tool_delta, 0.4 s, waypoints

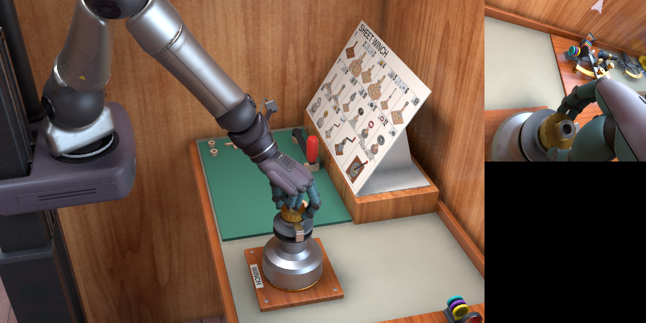R 79 760 919, 1 100 1, 90 0 -45, 41, tips 14 17 124, 24 73 125, 7 73 125, -10 43 56, -22 42 51. Base. Camera 954, -2 57 82, 100 3 0

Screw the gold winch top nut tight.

R500498500499499616485t504529493i498485497m499486496r500500500l500500500 B500500500
